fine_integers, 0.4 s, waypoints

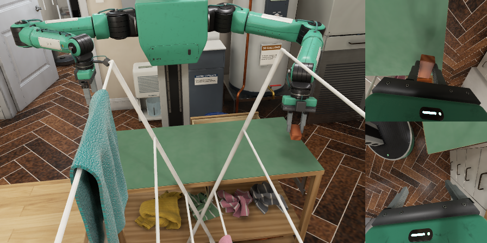R 392 -361 1008, 0 -1 -100, 100 -2 0, 100. L 634 404 921, 25 -9 -96, 27 96 -2, 34. Base. Camera 1498 -81 1531, -85 7 -53, 10 99 -4
39193,-36146,100826,22401,21998,-104,10040,63381,40364,92075,3918,28461,-796,3375,0,0,0

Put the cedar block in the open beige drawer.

39179,-36146,100830,22403,21998,-87,10040,47978,37776,92726,1775,29739,-1085,2208,2,1,0
